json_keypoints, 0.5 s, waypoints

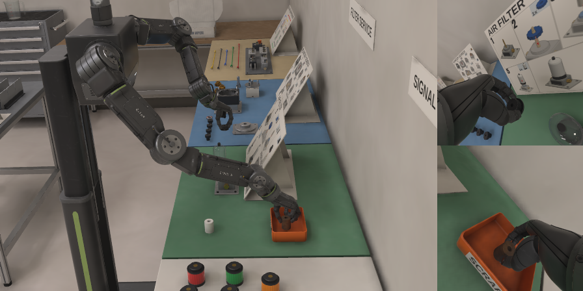R 617 -209 39, 0 0 -100, 98 17 0, 23, tips 13 23 104, 20 58 105, 5 58 105, -9 36 47, -18 35 43. L 414 294 167, 0 0 -100, -82 -57 0, 21, tips 13 -22 105, 20 -54 105, 5 -56 106, -9 -36 48, -19 -35 43. Base. Camera 482 -1682 1002, -4 90 -42, 100 3 -5
{"right": {"points": [616.1, -209.4, 159.3, 595.4, -213.0, 39.2, 637.7, -205.6, 39.4], "thumb": [12.9, 22.6, 104.2], "index": [19.7, 58.4, 105.3], "middle": [5.4, 57.8, 104.5], "ring": [-8.7, 35.8, 47.0], "little": [-18.0, 34.9, 43.1]}, "left": {"points": [414.2, 294.0, 286.9, 397.5, 282.3, 167.0, 430.8, 305.6, 166.9], "thumb": [12.9, -21.9, 104.5], "index": [19.9, -54.4, 105.5], "middle": [5.4, -55.8, 105.7], "ring": [-8.8, -35.5, 48.0], "little": [-18.6, -34.8, 43.4]}, "base": [0.0, 0.0, 0.000]}

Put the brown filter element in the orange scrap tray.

{"right": {"points": [616.4, -209.3, 156.6, 603.2, -211.7, 36.5, 630.8, -206.8, 36.6], "thumb": [14.6, 39.7, 99.2], "index": [18.6, 48.7, 103.0], "middle": [5.1, 51.2, 102.0], "ring": [-9.0, 35.2, 47.4], "little": [-17.5, 34.3, 43.4]}, "left": {"points": [414.2, 294.0, 287.0, 403.6, 286.6, 167.0, 424.6, 301.3, 167.0], "thumb": [13.7, -30.5, 102.6], "index": [19.1, -50.3, 104.5], "middle": [5.4, -51.1, 104.0], "ring": [-8.9, -35.5, 47.5], "little": [-18.3, -34.8, 43.5]}, "base": [0.2, 0.0, 0.000]}
